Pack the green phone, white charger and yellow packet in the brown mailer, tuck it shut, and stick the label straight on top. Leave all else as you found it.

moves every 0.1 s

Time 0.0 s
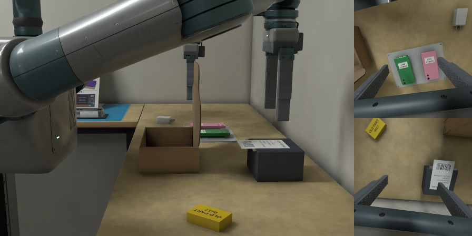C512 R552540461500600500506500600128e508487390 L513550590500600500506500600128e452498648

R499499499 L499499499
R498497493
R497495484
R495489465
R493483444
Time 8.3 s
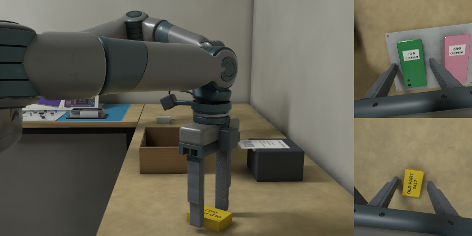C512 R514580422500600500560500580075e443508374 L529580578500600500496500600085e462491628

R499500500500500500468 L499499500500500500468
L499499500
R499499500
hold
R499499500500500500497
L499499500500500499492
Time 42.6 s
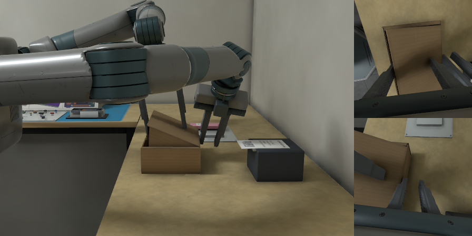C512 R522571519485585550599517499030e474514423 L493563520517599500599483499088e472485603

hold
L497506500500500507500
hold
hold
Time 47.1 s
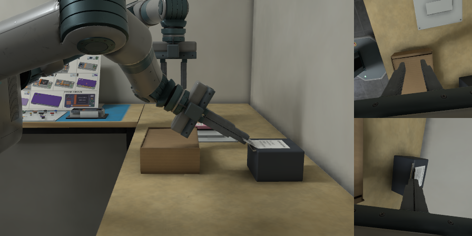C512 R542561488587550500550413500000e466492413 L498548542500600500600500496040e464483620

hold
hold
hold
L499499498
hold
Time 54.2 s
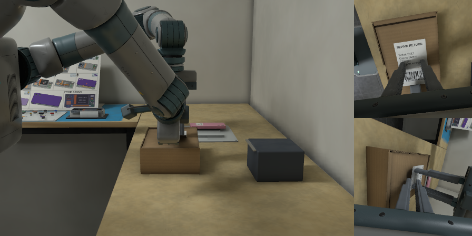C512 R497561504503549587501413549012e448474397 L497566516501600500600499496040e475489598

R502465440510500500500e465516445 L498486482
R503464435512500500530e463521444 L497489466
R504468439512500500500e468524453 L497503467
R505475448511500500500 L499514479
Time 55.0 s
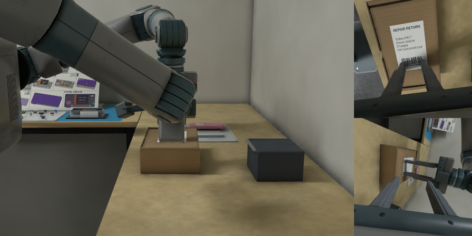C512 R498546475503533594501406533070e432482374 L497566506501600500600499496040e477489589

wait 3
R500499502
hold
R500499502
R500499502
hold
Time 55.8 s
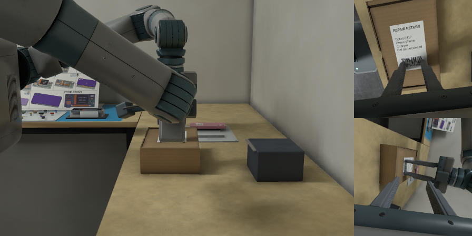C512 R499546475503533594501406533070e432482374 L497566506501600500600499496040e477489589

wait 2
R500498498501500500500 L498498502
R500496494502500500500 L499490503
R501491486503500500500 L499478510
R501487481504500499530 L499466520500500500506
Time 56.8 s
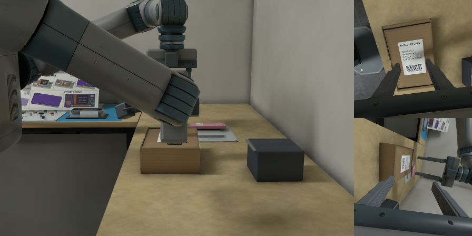C512 R500542468504528596501404528100e429484371 L497551519500600500600500496065e471482601

L500462548
L499470537
L499480524
hold
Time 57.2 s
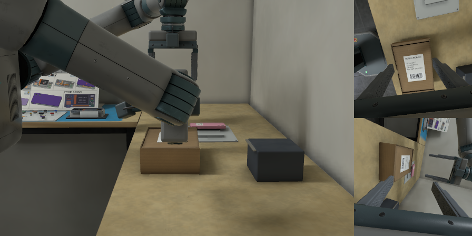C512 R500542468504528596501404528100e428484371 L498540533500600500600500496100e466479611

hold
hold
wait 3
R498499500 L499500502
hold
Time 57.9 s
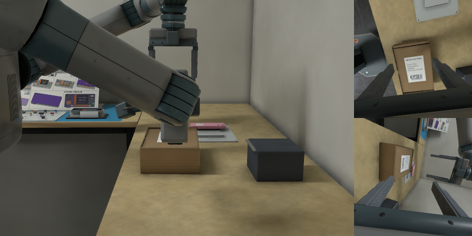C512 R500542468504528596501404528100e429484371 L498539534500600500600500496100e465479612

hold
hold
hold
hold
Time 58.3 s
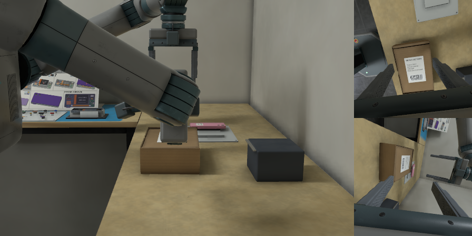C512 R500542468504528596501404528100e428484370 L498539534500600500600500496100e465479612

hold
hold
hold
hold
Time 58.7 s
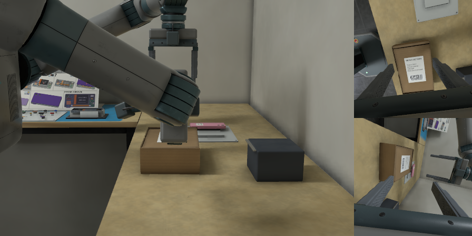C512 R500542468504528596501404528100e428484370 L498539534500600500600500496100e465479612

done
